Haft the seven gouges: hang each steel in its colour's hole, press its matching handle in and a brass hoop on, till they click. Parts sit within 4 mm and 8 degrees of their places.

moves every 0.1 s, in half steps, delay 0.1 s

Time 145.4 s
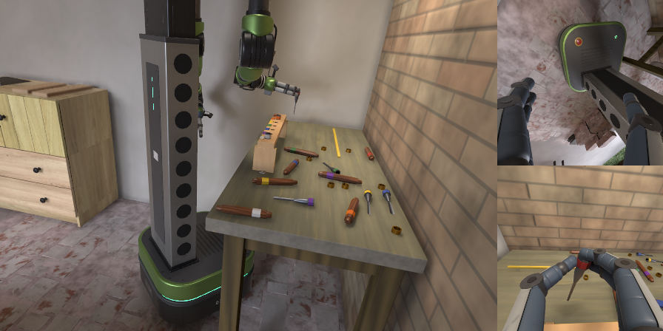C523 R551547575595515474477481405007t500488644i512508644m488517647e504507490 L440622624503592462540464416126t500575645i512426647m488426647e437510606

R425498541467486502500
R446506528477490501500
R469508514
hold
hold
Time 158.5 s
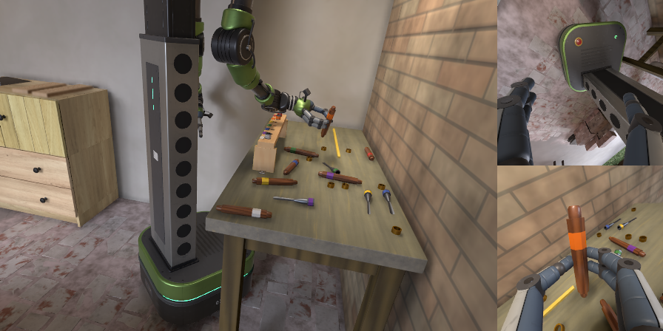C523 R576565528574528438433526431014t500484644i512515646m488515646e488506487 L440622624503592462540464416126t500575645i512426647m488426647e437510606

R415460607471480495500
R412462606473482494500
R407464603475482493500t500526487i500475488
R404466600475484495500
R400468593475484495500
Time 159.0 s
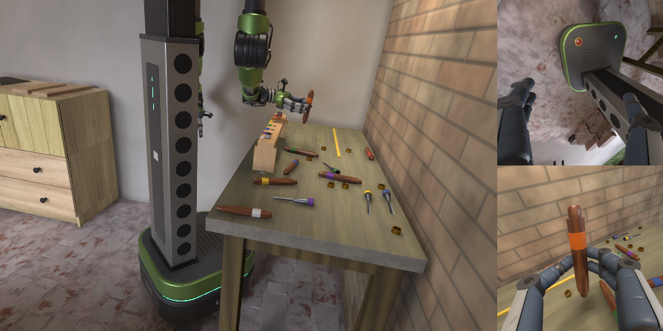C523 R559557548583512446444514418014t500484644i512515646m488515646e501507491 L440622624503592462540464416126t500575645i512426647m488426647e437510606

R398472583478486497500
R400478570480488496500
R418488553484490497500
R440498536489494497500
R464502520
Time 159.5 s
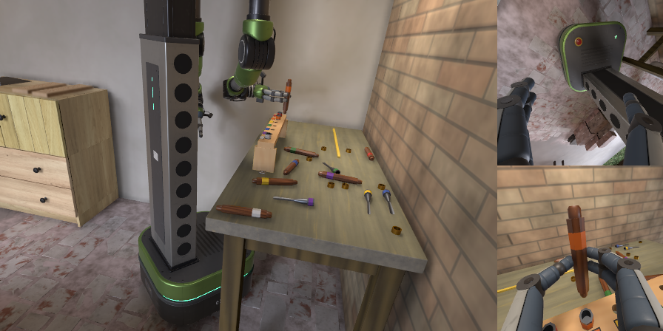C523 R540552564588501453453502412014t500484644i512515646m488515646e505509503 L440622624503592462540464416126t500575645i512426647m488426647e437510606

hold
hold
hold
hold
R498506501
R498512501
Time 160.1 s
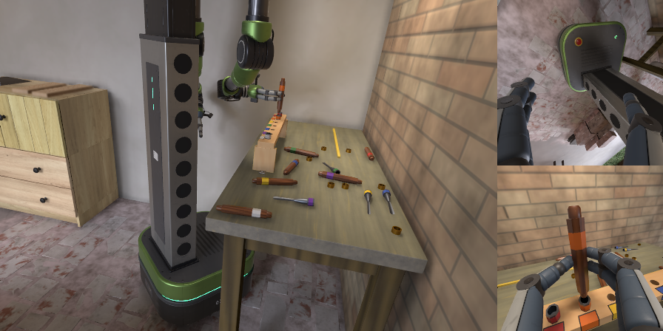C523 R535552567589500454454500411014t500484644i512515646m488515646e504510506 L440622624503592462540464416126t500575645i512426647m488426647e437510606

R498518501
R498522501
R500524500
R499526498
R499526498
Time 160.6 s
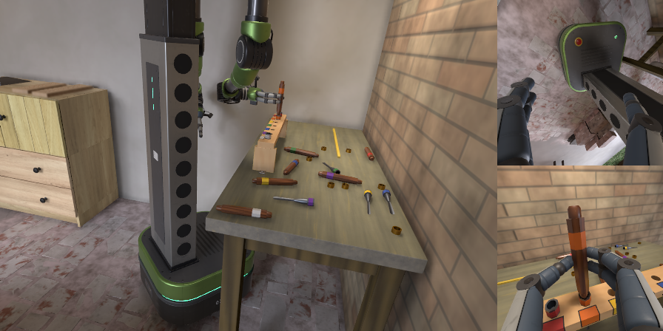C523 R535555567589500454454500411014t500484644i512515646m488515646e503510509 L440622624503592462540464416126t500575645i512426647m488426647e437510606

R499526498
R499524498
R499524498
Rt500528485i500477489m500477490
hold
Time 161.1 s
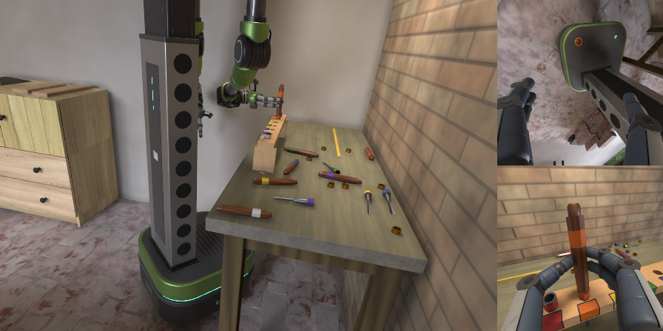C523 R535559567589499454454500411014t500484644i512515646m488515646e502510512 L440622624503592462540464416126t500575645i512426647m488426647e437510606

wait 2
R501510497
hold
R501502497
R501490497
R501484497
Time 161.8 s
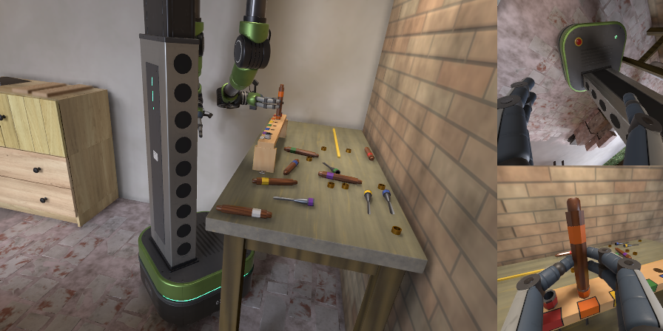C523 R535560567589499454454500411014t500484644i512515646m488516646e502510512 L440622624503592462540464416126t500575645i512426647m488426647e437510606

hold
hold
hold
hold
hold
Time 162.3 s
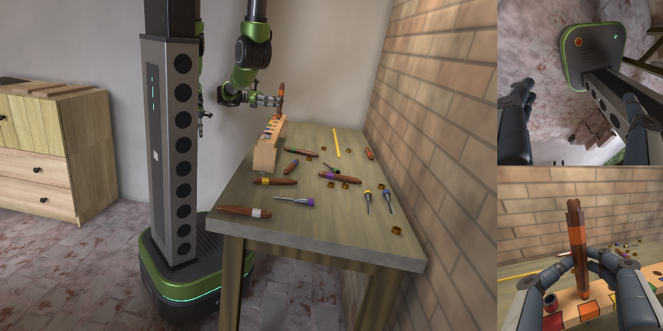C523 R535558567589500454454500411014t500484644i512515646m488516646e502510510 L440622624503592462540464416126t500575645i512426647m488426647e437510606

R499508498t500521489i500482492m500482492
R499514498t500508497i500494498m500494498
R499514498t500499500i500501500m500501500
Rt500498500i500502500m500502500
R498502501t500497500i500503500m500503500
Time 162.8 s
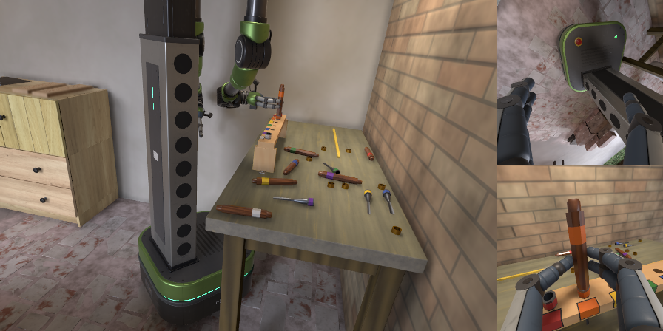C523 R535560567589500454454500411018t500482644i512517647m488517647e502510511 L440622624503592462540464416126t500575645i512426647m488426647e437510606

R496500501t500496500i500503500m500503500
R489498504t500492501i500508500m500508500
R480494511
R471486526505502503500i500505500m500505500
R467474542511506507500t500500501i500499500m500499500
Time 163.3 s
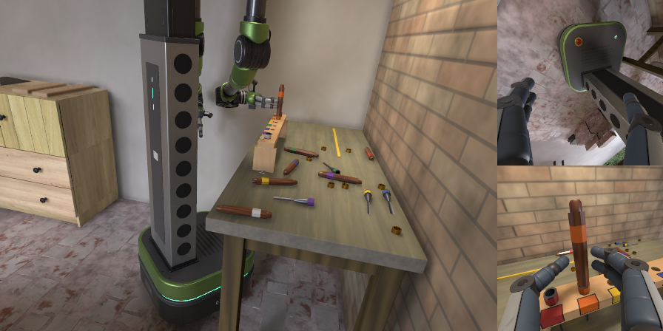C523 R533560568589500454454500411033t500474645i512525647m488525647e501510513 L440622624503592462540464416126t500575645i512426647m488426647e437510606

R480456561521512514500i500498500m500498500
R500442571529518518500
R531436570534522521500
R557440560538522519500
R585454536541520516500
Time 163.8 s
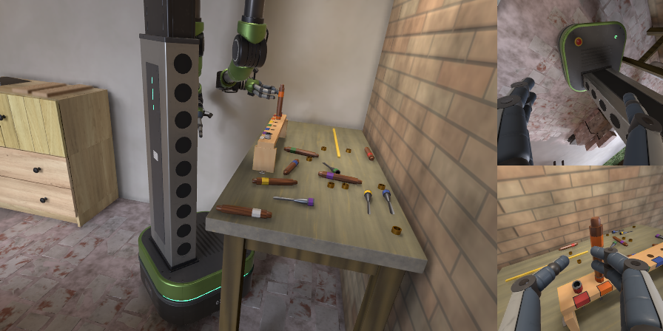C523 R532551581583517447445509417032t500475646i512524647m488524647e499509519 L440622624503592462540463416126t500575645i512426647m488426647e437510606

R608470516542520514500
R623486492542518512500
R631498475541518510500
R631504464542518507500
R628508461542520507500
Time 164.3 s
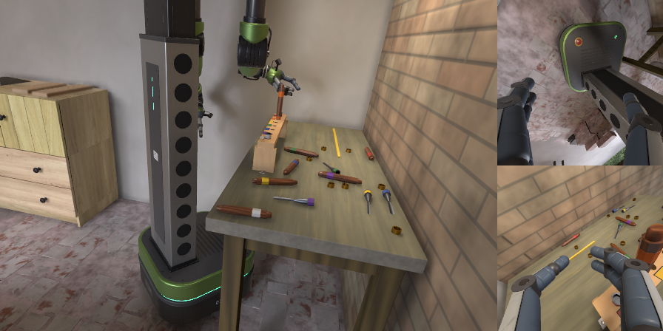C523 R554547583572541444432524430031t500475646i512523647m488524647e501510518 L440622624503592462540463416126t500575645i512426647m488426647e437510606

R623510463544522507500
R617512465544524507500
R612514464544524505500
R612516462544524505500
R609520459544522507500
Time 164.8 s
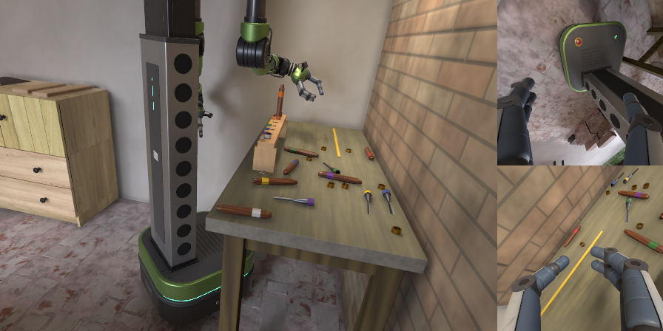C523 R578550576561560448421538452031t500475646i512523647m488524647e503510515 L440622624503592462540464416126t500575645i512426647m488426647e437510606

R607524455544522507500
R606534451545522504500
R604544446545520502500
R601560441544518501500
R594574434544518499500
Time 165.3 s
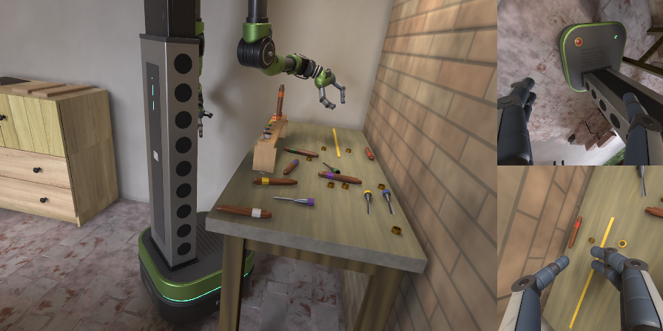C523 R599556568551577461414545477031t500475646i512523647m488524647e505510517 L440622624503592462540464416126t500575645i512426647m488426647e437510606

R588586432543516497500
R586594433543516497500
R584596433542516499500
R582596436540516502500
R577594440537514503500
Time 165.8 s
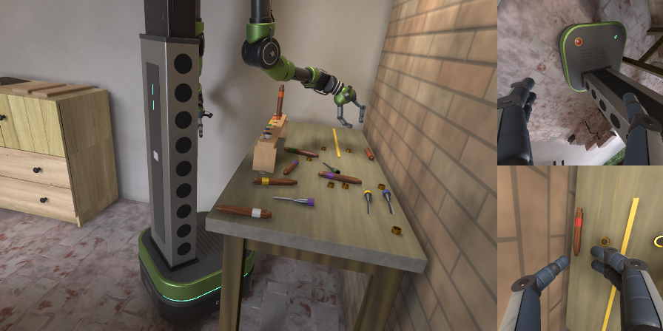C523 R618573556548585479413549502031t500475646i512523647m488524647e509509518 L440622624503592462540464416126t500575645i512426647m488426647e437510606

R567590447532512502500
R550576461524508503500
R534558474
R517534486
R506516494
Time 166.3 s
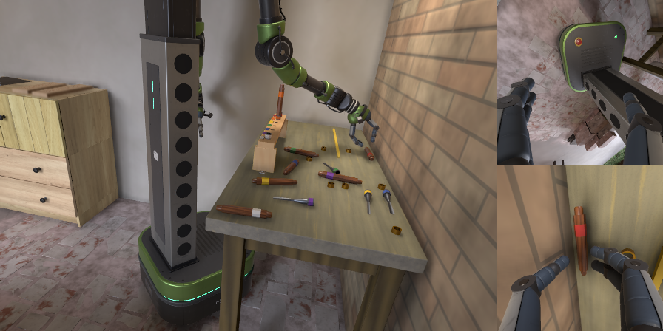C523 R629588548545589491412546516031t500475646i512523647m488524647e520508521 L440622624503592462540464416126t500575645i512426647m488426647e437510606

hold
hold
hold
R503510497
R509520495
R515532493
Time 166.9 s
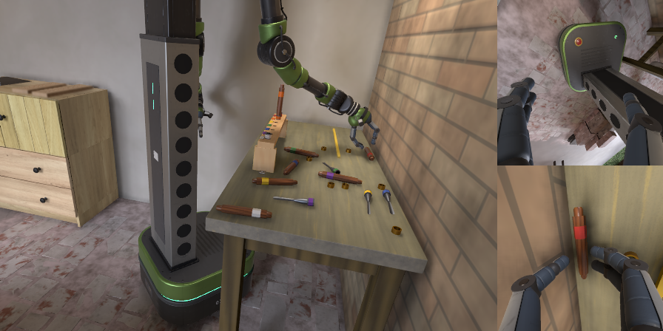C523 R630590547545589491412546516031t500475646i512523647m488524647e522507522 L440622624503592462540464416126t500575645i512426647m488426647e437510606

R519538494502502499500
R517538495
R513530496
hold
hold
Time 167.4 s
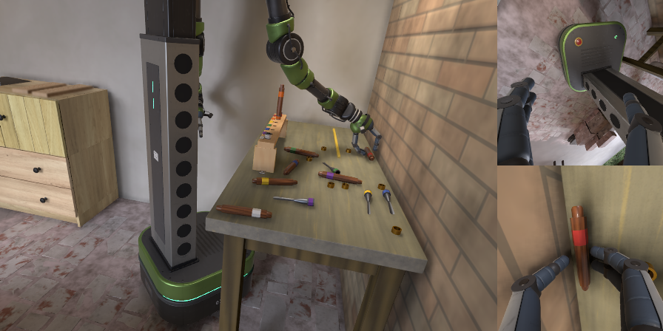C523 R633597546545589492413546517031t500475646i512523647m488524647e530505525 L440622624503592462540464416126t500575645i512426647m488426647e437510606

hold
R499504498t500505500i500497501m500497501
Rt500506500i500496501m500496501
Rt500506500m500496501
Rt500504499i500498500m500498500
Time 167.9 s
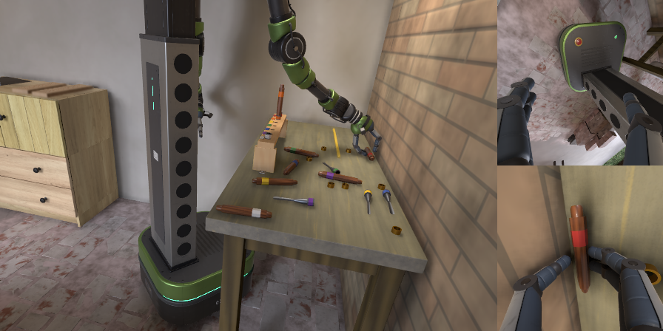C523 R634598546545589492413546517023t500479646i512519646m488519646e531504525 L440622624503592462540464416126t500575645i512426647m488426647e437510606

R496500495t500510497i500494498m500494498
R488500489t500501500i500499500m500499500
R477500480
R466500473
R457500465
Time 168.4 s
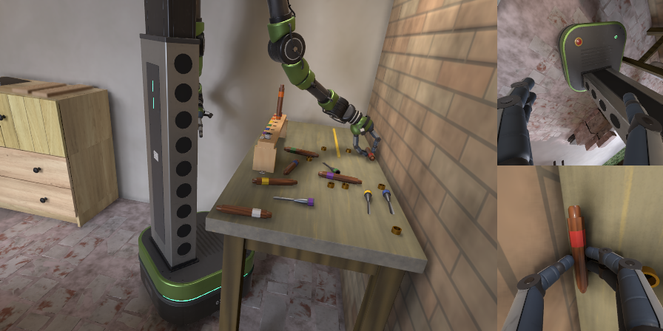C523 R633598545545589492413546517017t500482646i512516646m488516646e530505524 L440622624503592462540464416126t500575645i512426647m488426647e437510606

R452500463
R452500461t500501500i500501501
R455500464
R461500469t500498500i500505501m500505501
R472500478t500491499i500513500m500511500
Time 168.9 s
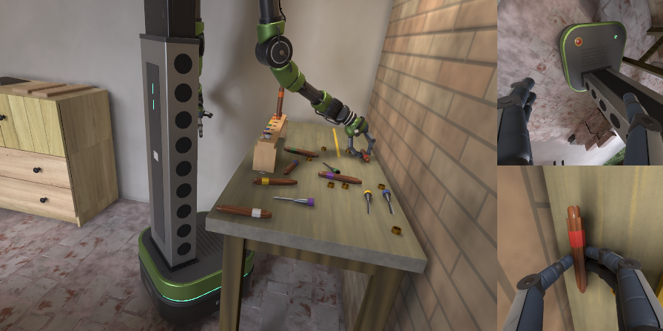C523 R625598539545589492413546517017t500481646i512516647m488516646e518508519 L440622624503592462540464416126t500575645i512426647m488426647e437510606

Rt500489499i500515500m500512500
Rt500493499i500514500m500511500
Rt500498500i500513501m500510501
Ri500512501m500509501
R495504497501500502500i500511502m500509501
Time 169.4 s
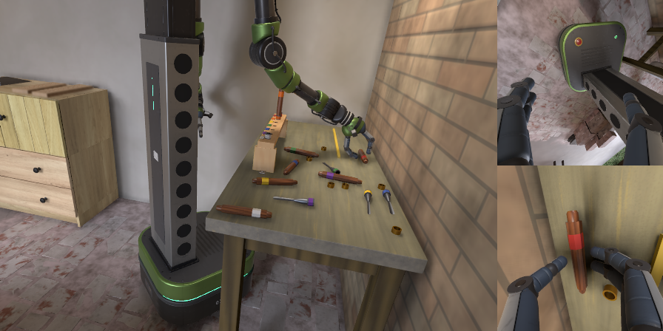C523 R622598536545589492413546517034t500472645i512524645m488523645e514509517 L440622624503592462540464416126t500575645i512426647m488426647e437510606

R497502497501500508500i500511502m500509501
R497500497502500514500i500511503m500509502
R499496496503500524500
R501490497507500534500i500510503m500507503
R504488499508500539500
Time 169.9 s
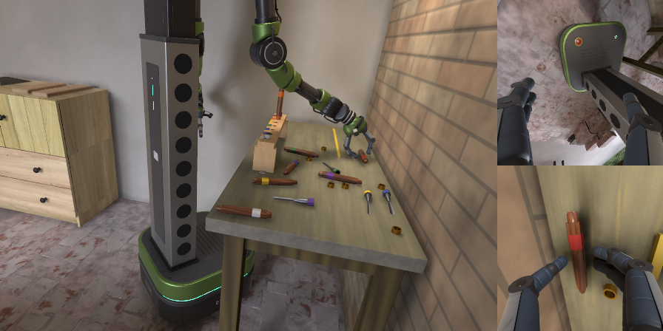C523 R622597536539592492410540518038t500472645i512527646m488527646e515509517 L440622624503592462540464416126t500575645i512426647m488426647e437510606

R509484501509500541500i500506502
R510482505509498541500i500498500m500497499
R513482506509498541500i500492499m500494499
R510486505508498537500i500492498m500494499
R508490506507498529500i500494499
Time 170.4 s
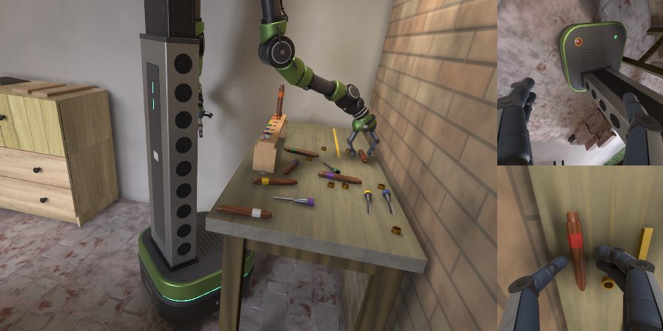C523 R623595536513599497403513519041t500472645i512532648m488530647e523507518 L440622624503592462540464416126t500575645i512426647m488426647e437510606

hold
hold
R497498499501500504500
hold
hold
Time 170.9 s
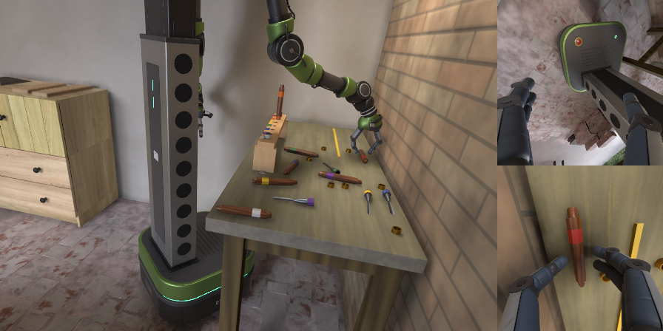C523 R623594537500600500402500519037t500472645i512526647m488527647e529505519 L440622624503592462540464416126t500575645i512426647m488426647e437510606

hold
R504510499
R506522498
R506530498
R504530499
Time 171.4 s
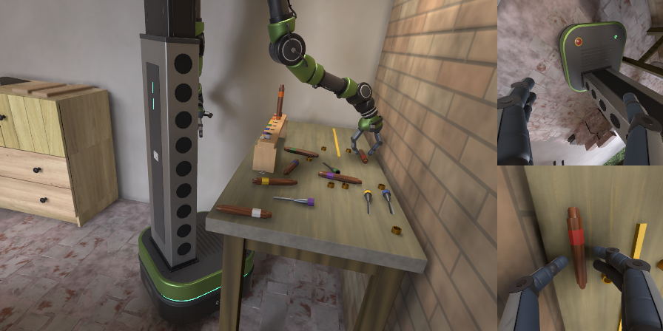C523 R624596537500600500402500519037t500472645i512526647m488527647e530505519 L440622624503592462540464416126t500575645i512426647m488426647e437510606

R500520500
R500510500
hold
Rt500504500i500495500m500495500
Rt500505500m500494500
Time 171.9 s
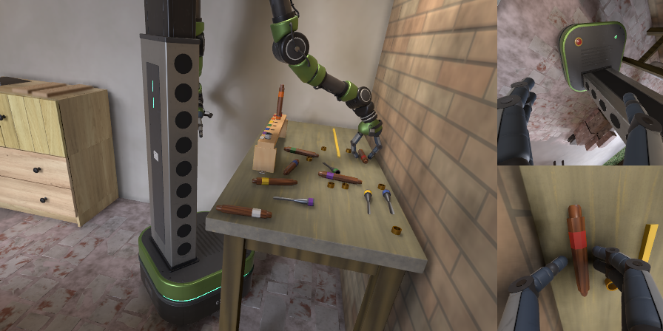C523 R625600537500600500402500519036t500473645i512526647m488526647e533504520 L440622624503592462540464416126t500575645i512426647m488426647e437510606

Rt500505500i500494500
Rt500505500i500494500m500494500
Rt500505500i500494500m500494500
Rt500505500i500494500m500494500
Rt500505500i500494500m500494500
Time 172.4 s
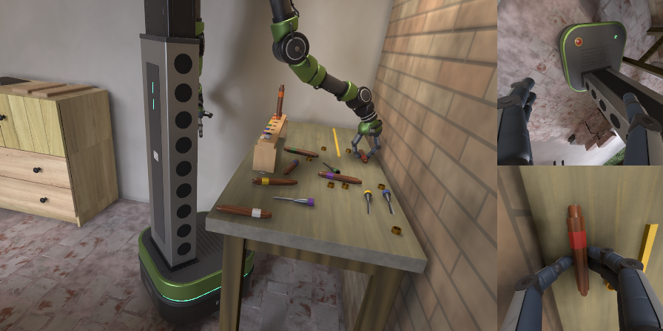C523 R625600537500600500402500519021t500480645i512518647m488518647e533504520 L440622624503592462540464416126t500575645i512426647m488426647e437510606

Rt500499500i500494500m500494500
Rt500506498i500495498m500495498
Rt500518492i500487494m500486494
Rt500530485i500480490m500480490
Rt500531483i500478489m500478489
Rt500529484i500477489m500477489
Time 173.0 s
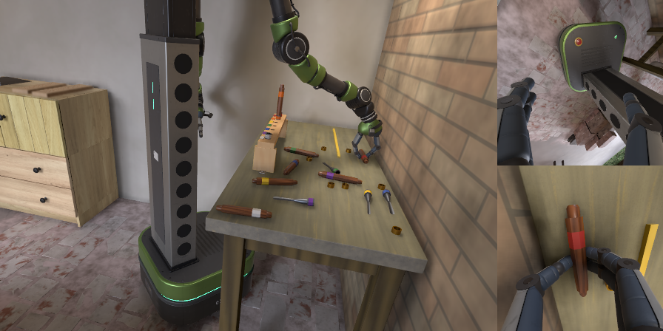C523 R625600537500600500402500519015t500483645i512515646m488515647e533504520 L440622624503592462540464416126t500575645i512426647m488426647e437510606

hold
Rt500528485i500476489
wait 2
R499486498
R496470501497498499500
R482452510494494500500
R464440524489488499500
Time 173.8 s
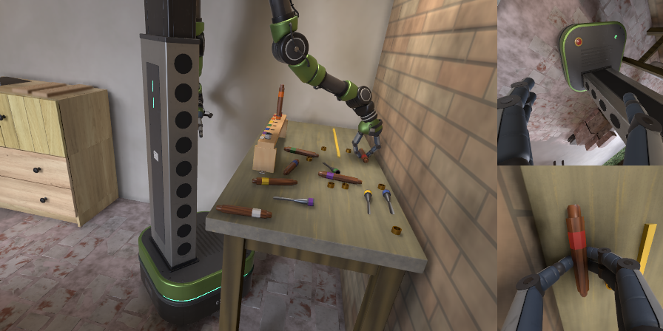C523 R625598537500600500402500519014t500484644i512515646m488515646e532504520 L440622624503592462540464416126t500575645i512426647m488426647e437510606

R433442540481480500500
R410452552472474498500
R396458556466470498500
R396458556465470496500
R408452555463470495500
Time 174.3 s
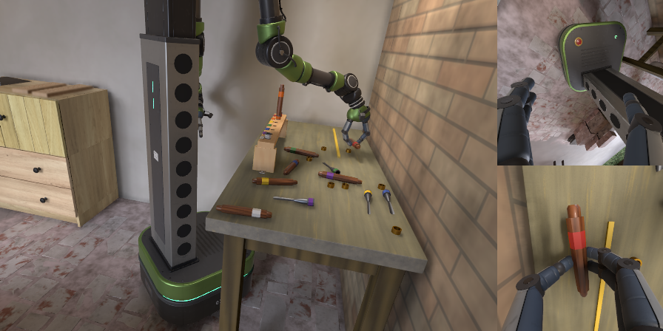C523 R612588544502599486400502505014t500484644i512515646m488515646e518508519 L440622624503592462540464416126t500575645i512426647m488426647e437510606

R421446555463470495500
R435438559461472496500
R442432563461472496500
R443430564460474494500
R438428564462474491500
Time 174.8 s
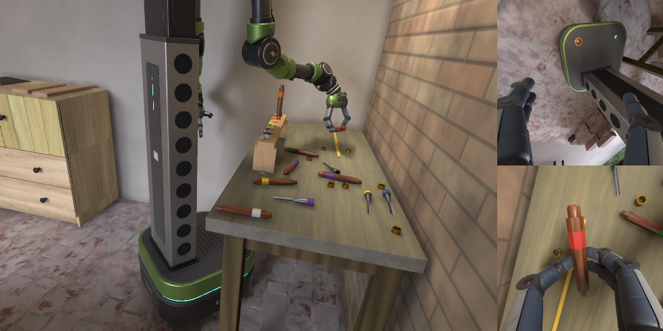C523 R598579554509593464401505486014t500484644i512515646m488515646e509509518 L440622624503592462540464416126t500575645i512426647m488426647e437510606

R433430561461474489500
R428434557460474487500
R427442553462476487500
R425450549462476485500
R424458545463476482500
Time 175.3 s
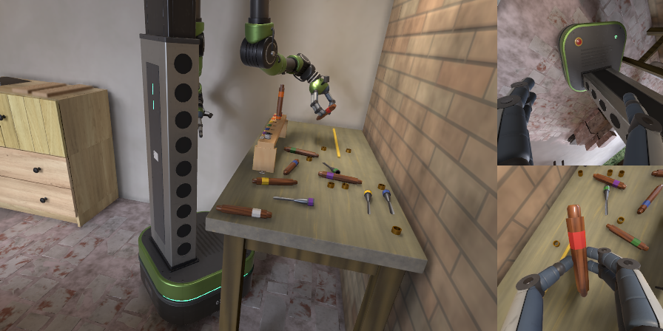C523 R584564567526577442406505465014t500484644i512515646m488515646e507509520 L440622624503592462540464416126t500575645i512426647m488426647e437510606

R423464541462476481500
R422468540462476481500
R424472539462478481500t500527486i500476488m500476488
R424476537462478479500
R423480535464478478500
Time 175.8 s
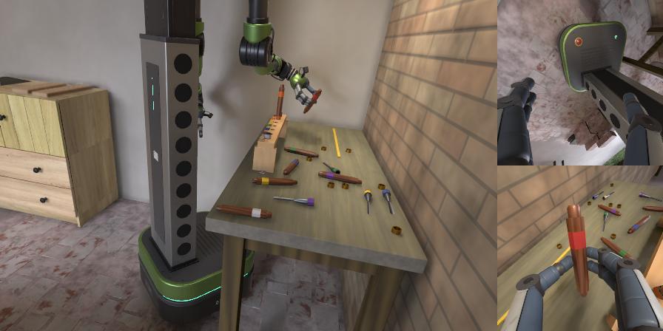C523 R569556575546556431415506448014t500484644i512515646m488515646e505509523 L440622624503592462540464416126t500575645i512426647m488426647e437510606

R421484527463480476500
R417486522463480476500
R416488514463480476500
R414490507463480476500
R416494501465482476500
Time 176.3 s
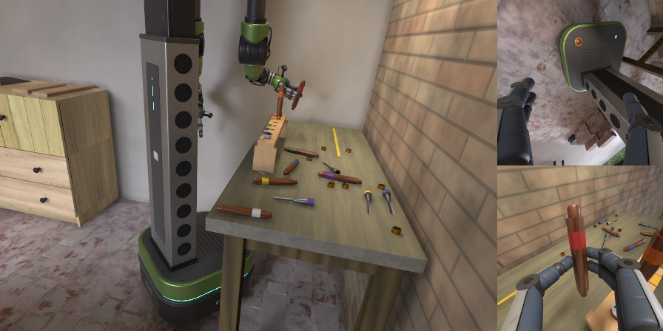C523 R554552581563528428424504435014t500484644i512515646m488515646e502508528 L440622624503592462540464416126t500575645i512426647m488426647e437510606

R420498498467484475500
R436506495474486479500
R455512496482490485500
R473512496
hold
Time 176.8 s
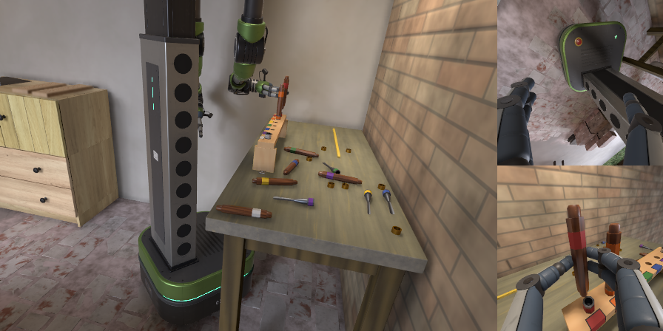C523 R540551581574502433433500426014t500484644i512515646m488515646e498508532 L440622624503592462540464416126t500575645i512426647m488426647e437510606

hold
hold
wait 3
R501498496
hold
hold
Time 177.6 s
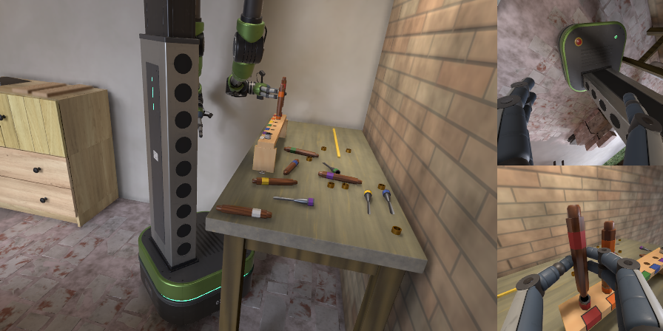C523 R538552581574500433433500426014t500484644i512515646m488515646e498507533 L440622624503592462540464416126t500575645i512426647m488426647e437510606

hold
R499506498
R499512498
R499518498
R499520498
R499522498
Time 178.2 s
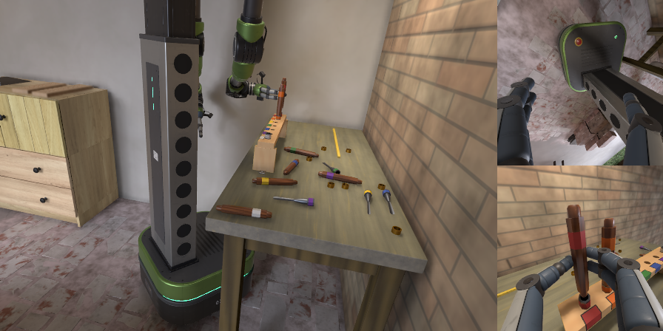C523 R538554581574500433433500426014t500484644i512515646m488515646e498507534 L440622624503592462540464416126t500575645i512426647m488426647e437510606

R499524498500500500500
R499524496
R499524498
R499522498
R499522496
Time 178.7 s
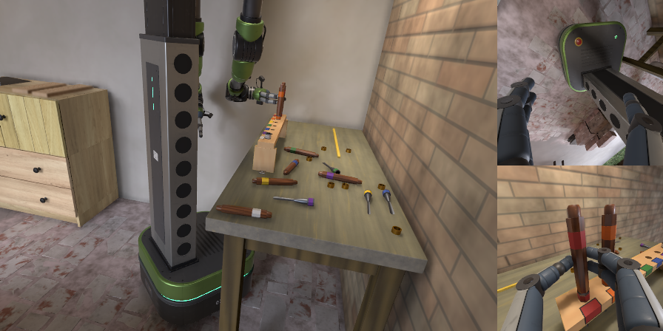C523 R538558581574500433433500426014t500484644i512515646m488515646e497506538 L440622624503592462540464416126t500575645i512426647m488426647e437510606

R501520496t500528485i500476489m500476489
hold
R501512497
hold
hold
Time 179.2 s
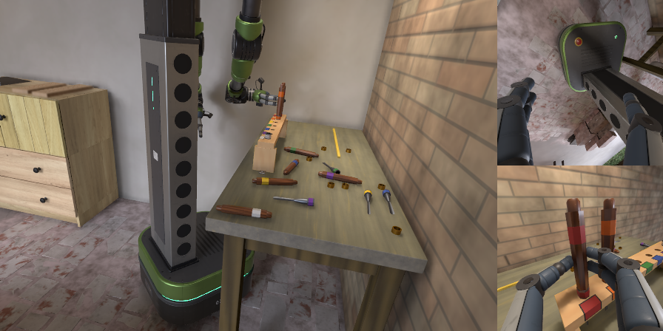C523 R538560581574499433433500426014t500484644i512515646m488515646e497505541 L440622624503592462540464416126t500575645i512426647m488426647e437510606

hold
R501496497
R501486497
R501484497
hold
hold
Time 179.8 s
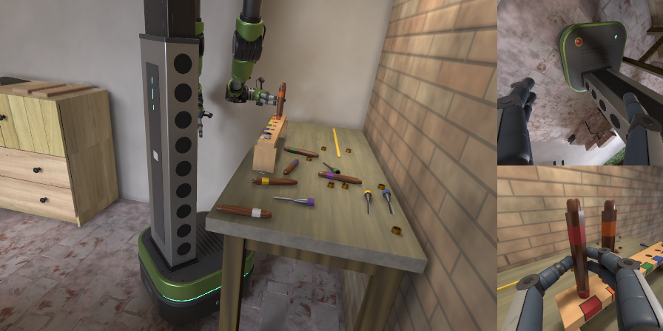C523 R538560581574500433433500426014t500484644i512515647m488515646e497506539 L440622624503592462540463416126t500575645i512426647m488426647e437510606

hold
hold
hold
hold
R499508496t500515494i500487495m500488495
R499514496t500501500i500499500m500499500
